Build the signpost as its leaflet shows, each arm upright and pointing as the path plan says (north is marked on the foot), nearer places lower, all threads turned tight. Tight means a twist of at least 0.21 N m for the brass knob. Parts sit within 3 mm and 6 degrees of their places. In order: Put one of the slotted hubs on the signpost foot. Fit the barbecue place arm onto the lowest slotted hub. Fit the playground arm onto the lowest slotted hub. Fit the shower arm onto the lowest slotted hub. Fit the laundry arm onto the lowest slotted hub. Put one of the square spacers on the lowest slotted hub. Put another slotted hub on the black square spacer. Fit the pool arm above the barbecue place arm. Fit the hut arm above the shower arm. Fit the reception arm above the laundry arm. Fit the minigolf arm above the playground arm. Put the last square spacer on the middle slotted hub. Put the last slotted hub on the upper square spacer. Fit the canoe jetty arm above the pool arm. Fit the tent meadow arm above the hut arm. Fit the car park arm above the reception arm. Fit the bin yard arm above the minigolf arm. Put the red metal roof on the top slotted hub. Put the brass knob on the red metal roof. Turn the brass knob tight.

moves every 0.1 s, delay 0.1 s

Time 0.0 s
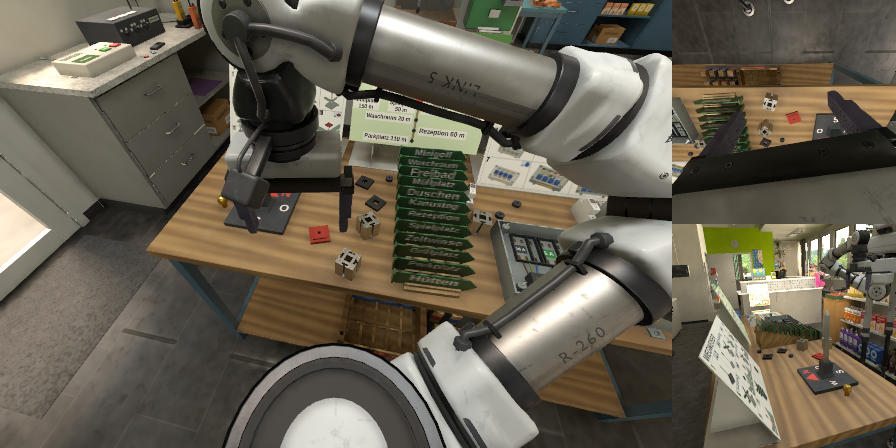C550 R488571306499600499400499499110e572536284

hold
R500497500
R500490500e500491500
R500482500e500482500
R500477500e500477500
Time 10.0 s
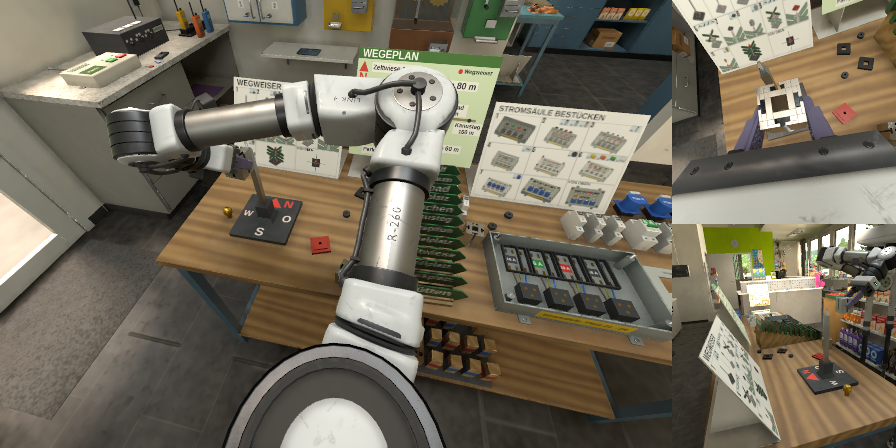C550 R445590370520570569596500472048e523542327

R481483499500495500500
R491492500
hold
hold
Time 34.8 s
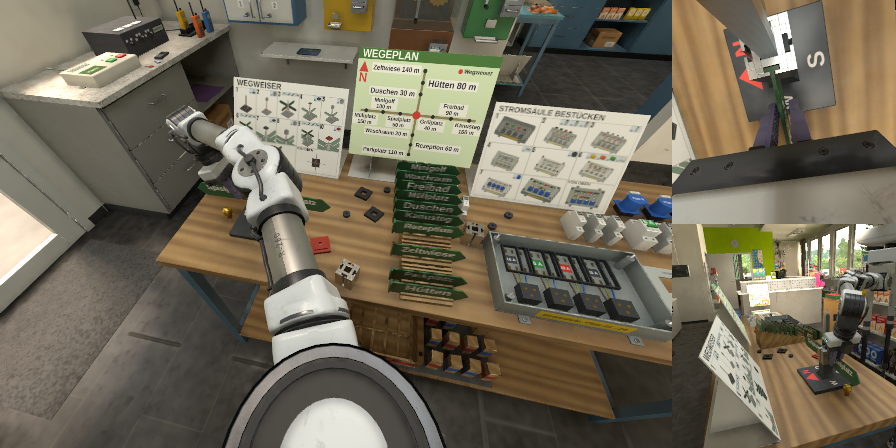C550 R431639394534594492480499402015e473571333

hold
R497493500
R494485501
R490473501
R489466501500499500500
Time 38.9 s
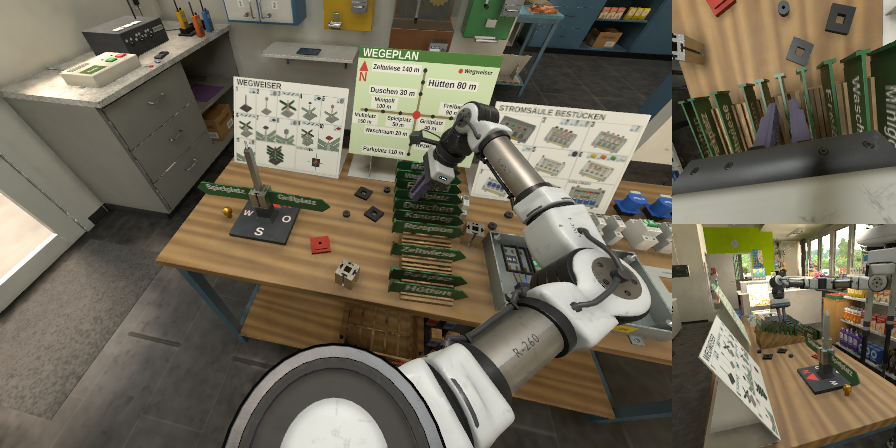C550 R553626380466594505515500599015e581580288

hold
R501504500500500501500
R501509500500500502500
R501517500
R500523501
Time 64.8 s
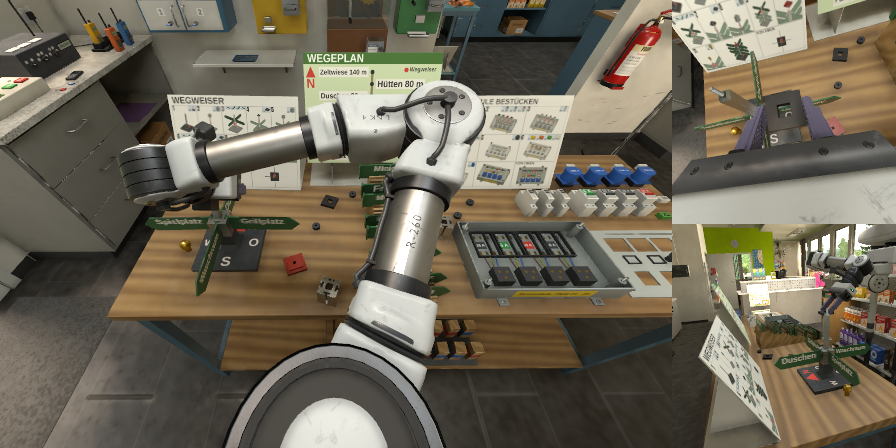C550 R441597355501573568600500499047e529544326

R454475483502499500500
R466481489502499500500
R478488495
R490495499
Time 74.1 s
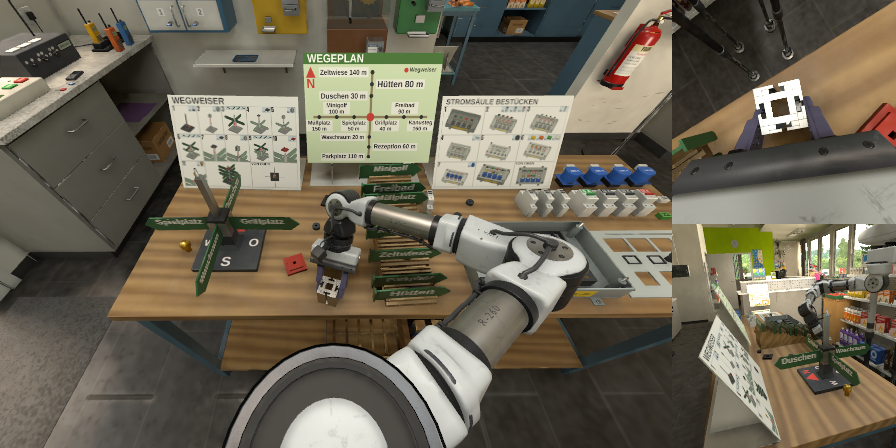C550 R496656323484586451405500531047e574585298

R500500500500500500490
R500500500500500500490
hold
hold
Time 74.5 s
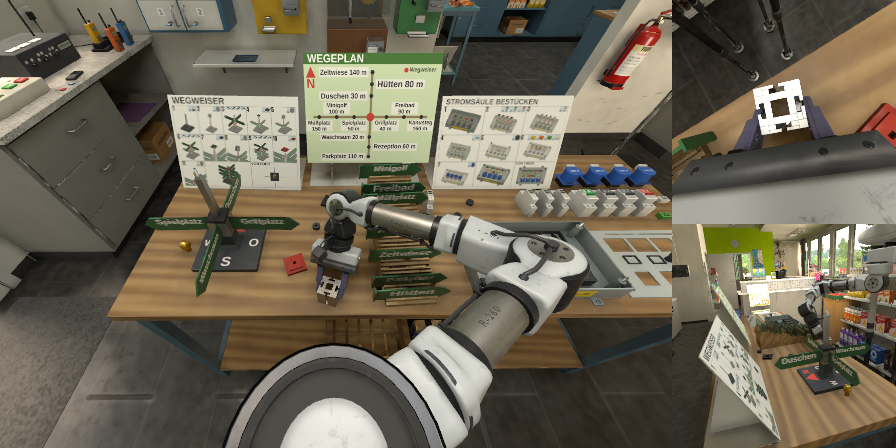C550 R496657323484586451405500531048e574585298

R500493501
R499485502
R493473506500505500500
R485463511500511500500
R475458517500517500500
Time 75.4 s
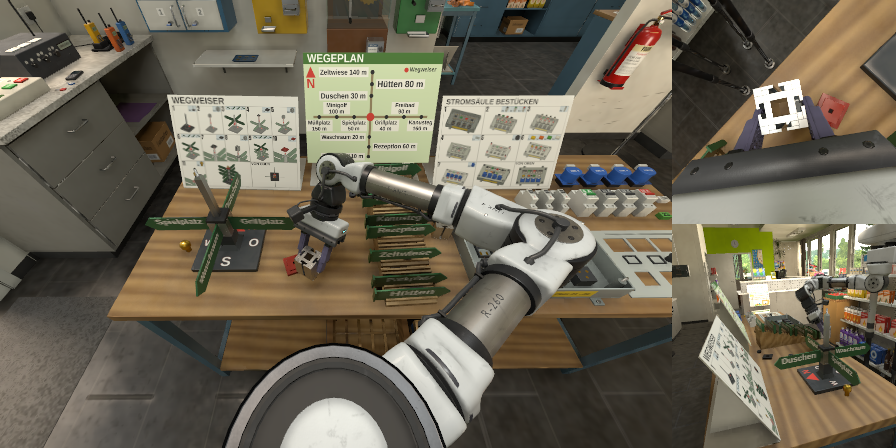C550 R483634332470586459419500559048e572575302

R465458525501523501500
R465459525501523501500
R465459525500523501500
R465459525500523501500
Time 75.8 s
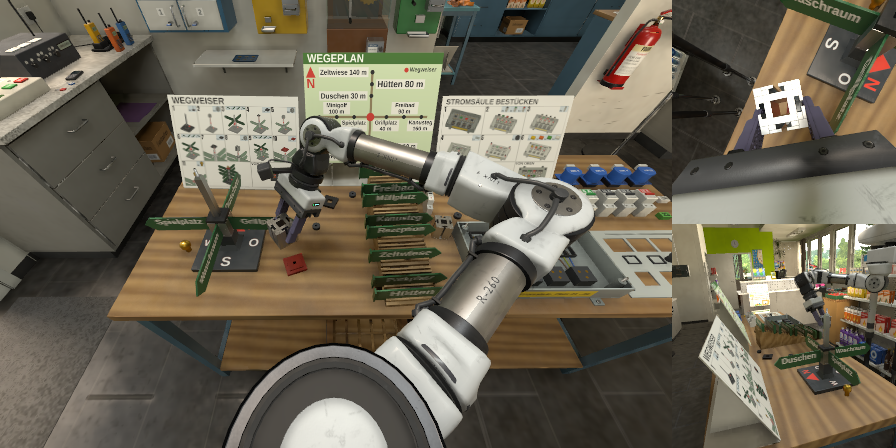C550 R469617343458586471443500582048e566565307

R465459525501522500500
R464458525501522500500
R464458524501521501500e475464508
R466461521501520501500e476475509
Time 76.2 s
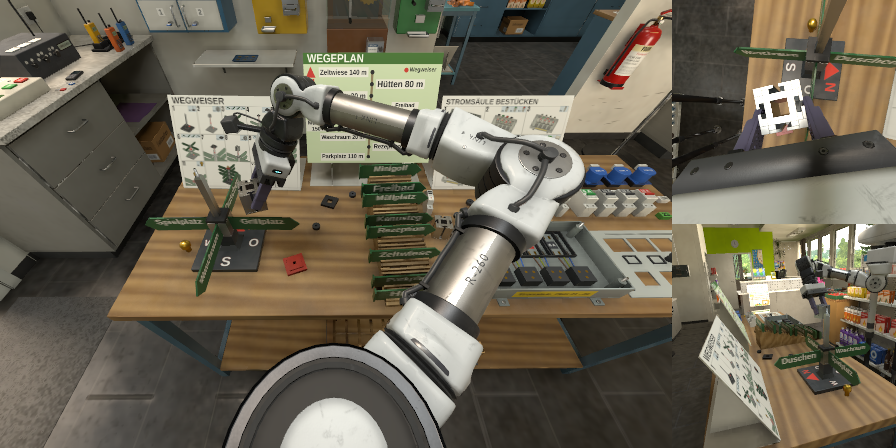C550 R454600354451586486472500596048e557553312

R470467518501517500500e477486511
R477477513500512500500e483498511
R485486508500508500500e488504510
R493493503
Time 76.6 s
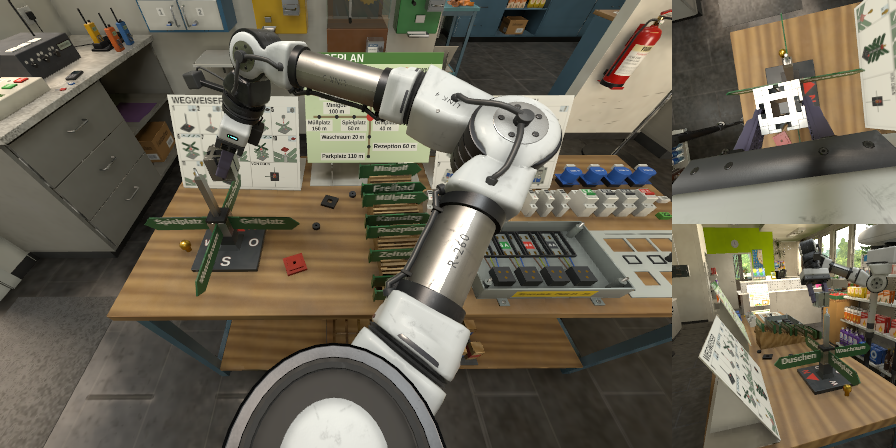C550 R442587361450586498495500600048e548545317

R498497501
hold
hold
R493500501500500501500
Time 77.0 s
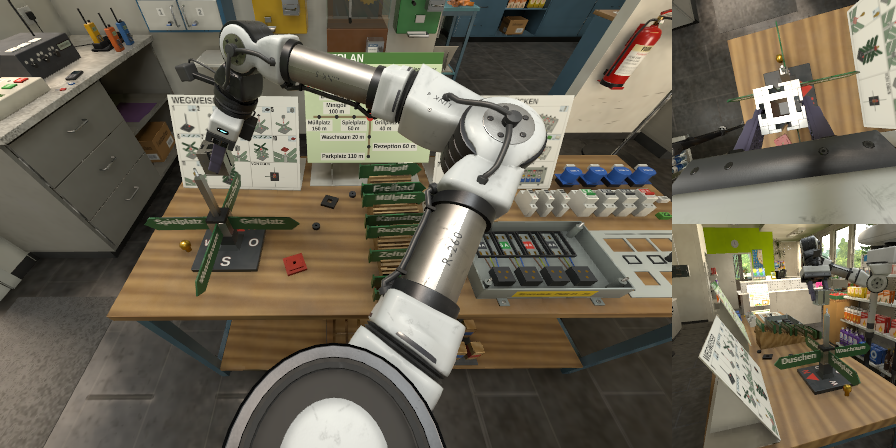C550 R440585362450586500500500600048e547546318

R484499502
R475499502
R471499502
R473499502
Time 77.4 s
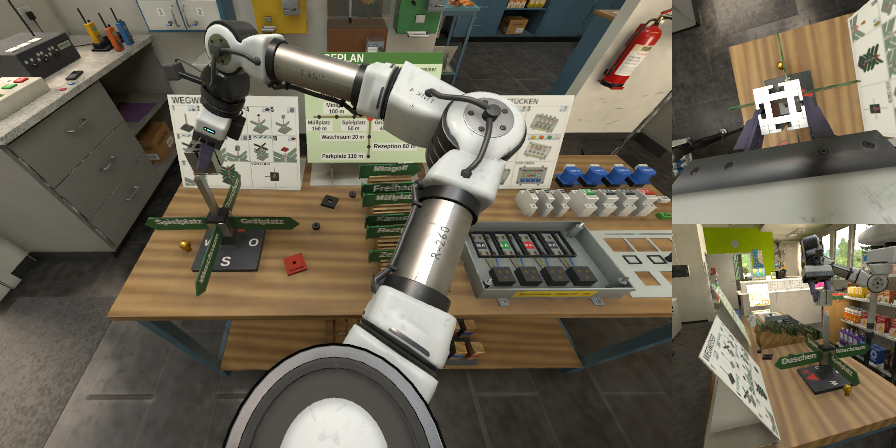C550 R432585363449586500500500600048e542546321

R478499502
R487501502
R494505501
R498509500
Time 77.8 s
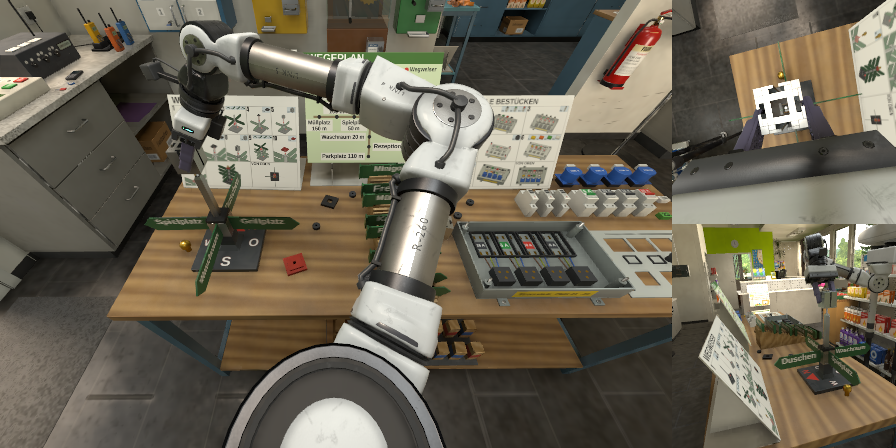C550 R425585364449586500500500600048e534545324

R500513500
R501515500
R501517500
R500525500
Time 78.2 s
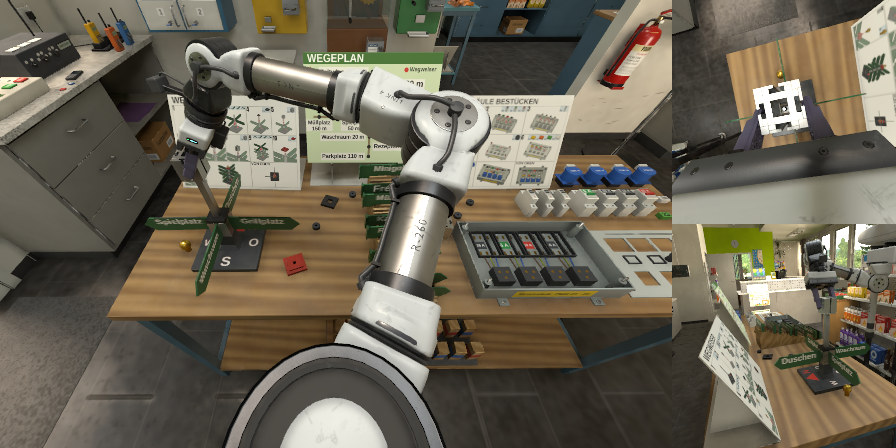C550 R424591364449586500500500600048e535547325

R500534500
R499540500
R499540500
R499539500
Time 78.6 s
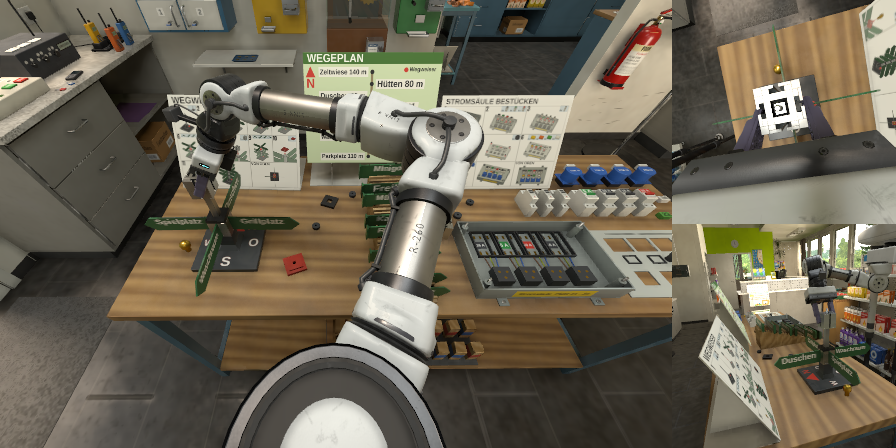C550 R424605364449586500500500600048e536553327

R499538500
R499530500
R499522500
R499514500
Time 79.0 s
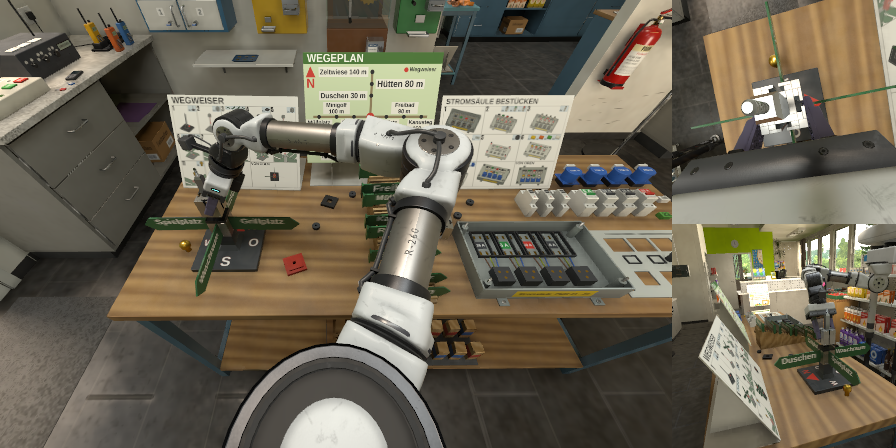C550 R424619364449586500500500600048e536560328

R499511500
hold
hold
R500500500500500500500
hold
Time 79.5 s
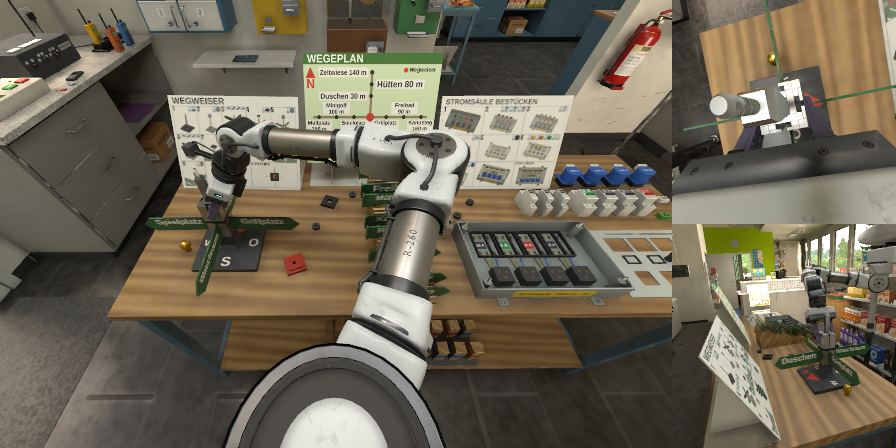C550 R424622364449586500500500600048e536562329

hold
hold
R500499500
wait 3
R500499500500500500513
R500500500
hold
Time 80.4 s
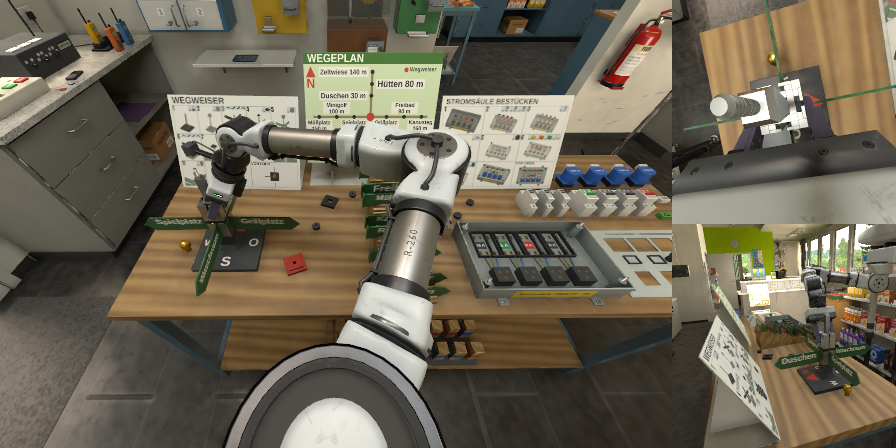C550 R424622364449586500500500600048e536562328

hold
hold
hold
R503497500
R507491501
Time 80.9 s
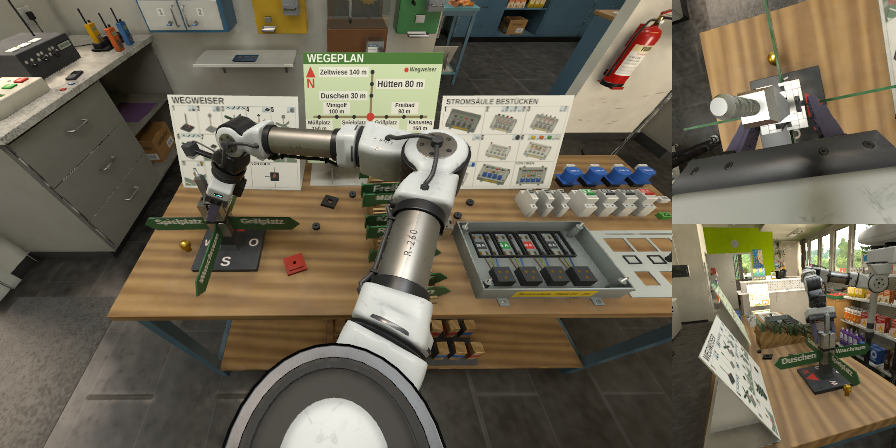C550 R424622364449586500500500600061e536562328

R514481501
R521474501
R532478505500501499500
R543488509500501498460
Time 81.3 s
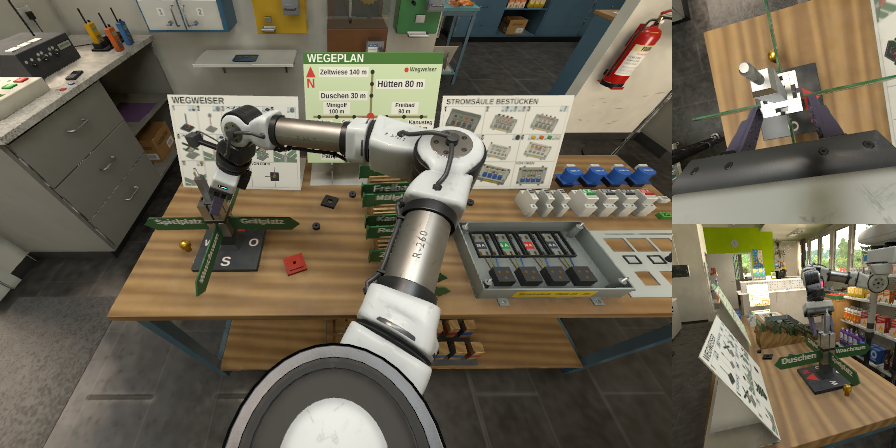C550 R428617364449586500500500600061e541559326

R553495513499501497460
R559497516499501497460
R561498517500500497500
R562500517500499496462
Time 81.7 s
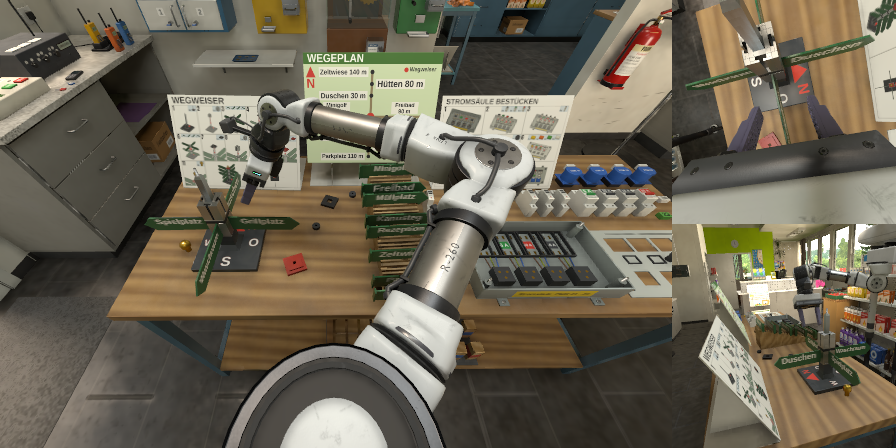C550 R450612369452588500501500600052e553559318

R562502518500498495500
R561503518500498495500
R561504518499498495500
R561505518499498495500
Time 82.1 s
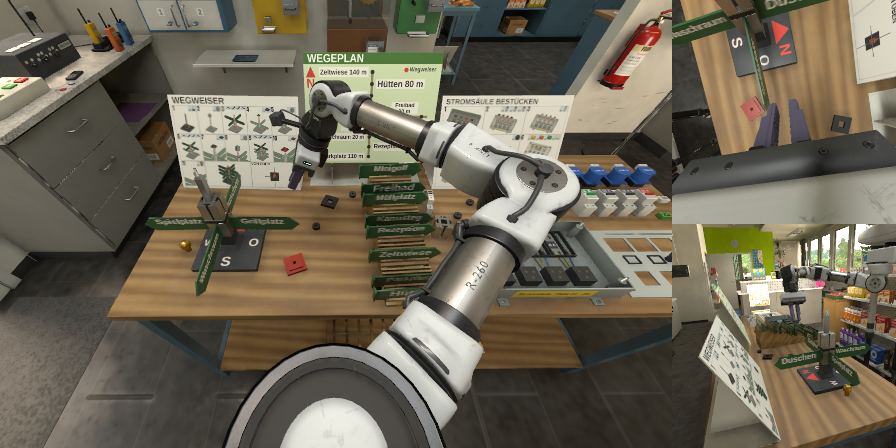C550 R476612376457590500499500600014e562561310

R561507519500498495500
R561509518501498495500
R560511518500499494500
R559512518500499494500
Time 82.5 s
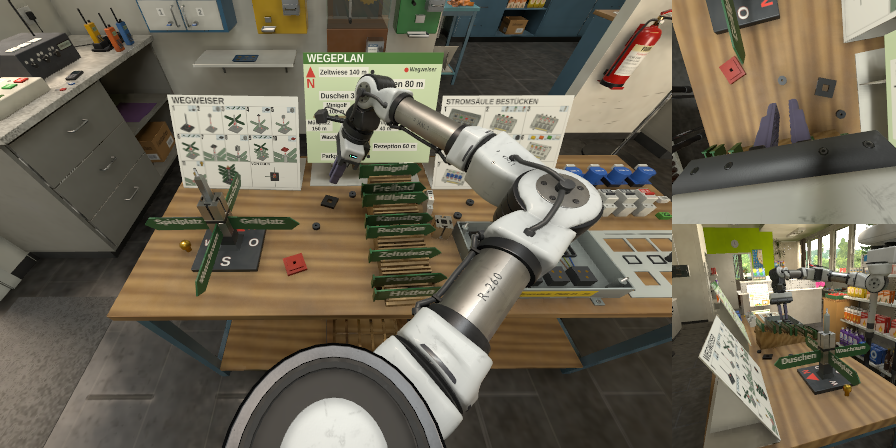C550 R498614383462592498496500600014e567563306

R555513516500499495500
R548513514500499496500
R534512510500499497500
R519510506
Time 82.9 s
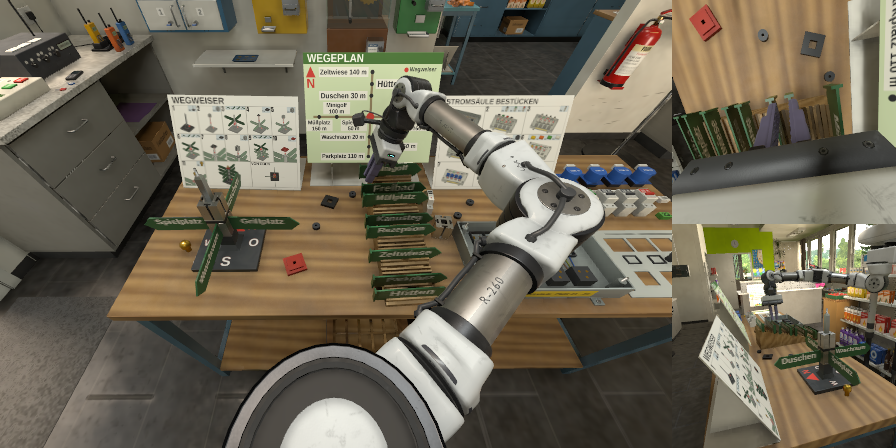C550 R522619390468595498495501600014e568565305

R508506503501500498500
R502502501
hold
hold
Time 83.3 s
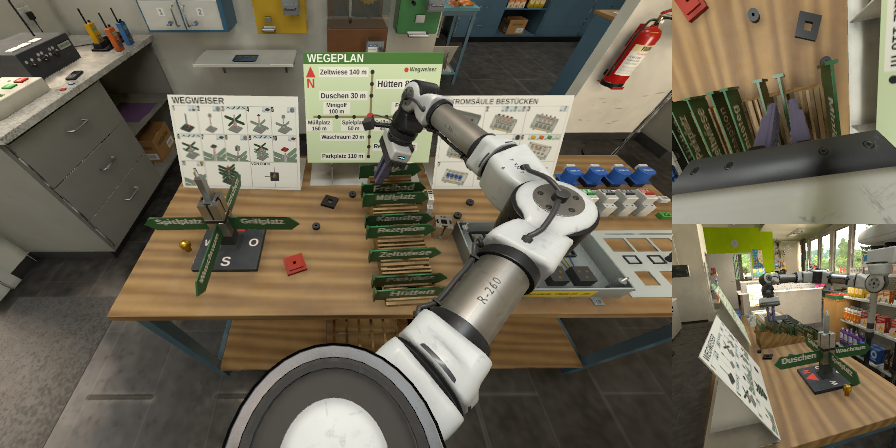C550 R530623392471596498494500600014e568566306

R500504500499500501500
R500509500499500502500
R499517500
R500522500
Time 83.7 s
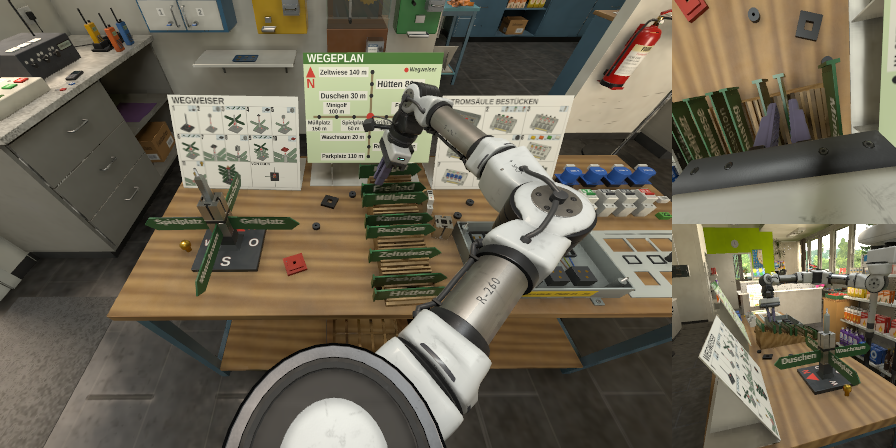C550 R530625392470595497494501600014e568568306

R500523500
R500521500500500500485
R500514500
hold
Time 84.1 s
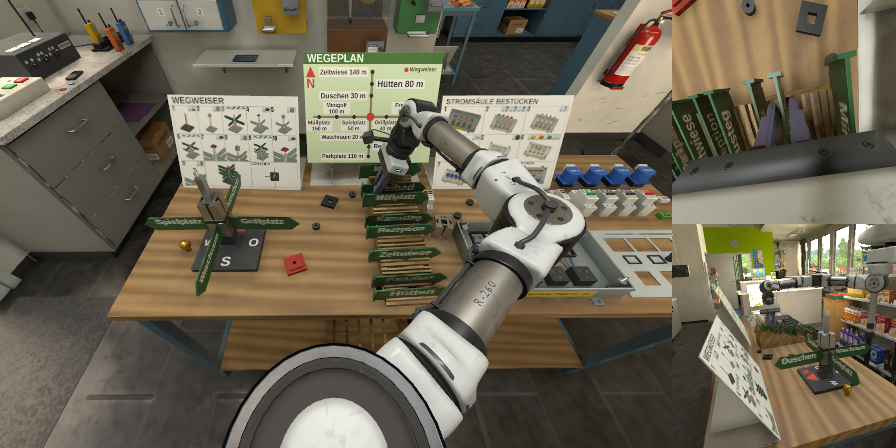C550 R529632392470595497494501600014e568572306

R500501500
R500500500
hold
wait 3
R500493500
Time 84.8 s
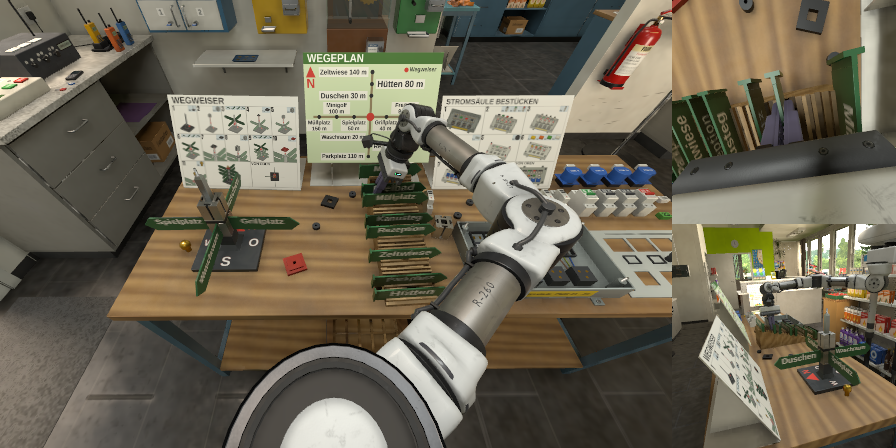C550 R529635392469595497494501600003e568573306

R500484500e500488498
R498468499
R494455497500500501500
R486447495500500503500
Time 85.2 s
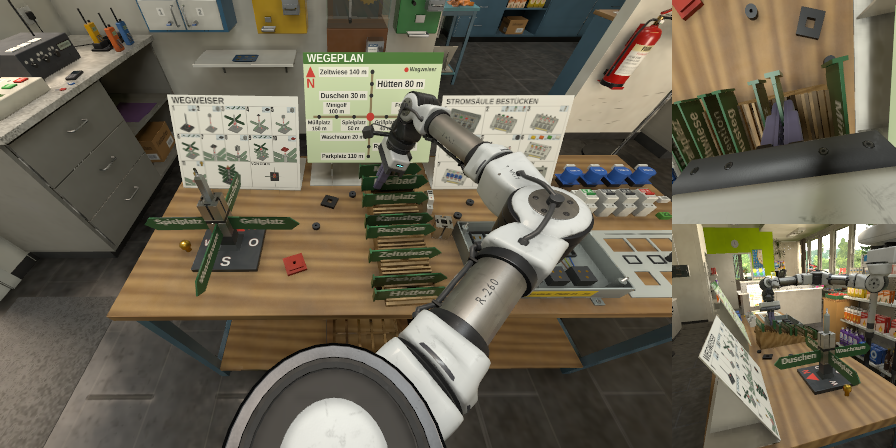C550 R529626392469595498494501600003e568569306

R477449491500499505500
R465460487499498507500
R455473483499498508500
R446486479499498510500
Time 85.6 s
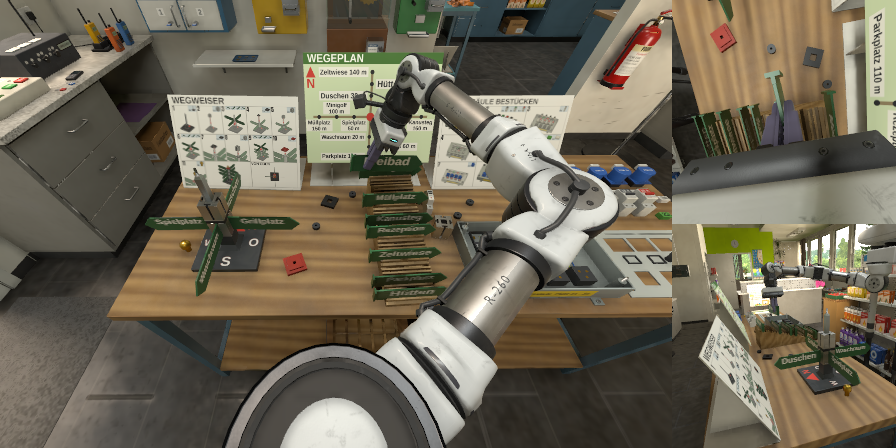C550 R518607388462593497493501600003e568561304

R442493477499497510500
R440497476499494508500
R440497476499491505500e491500510
R441497477500491500500
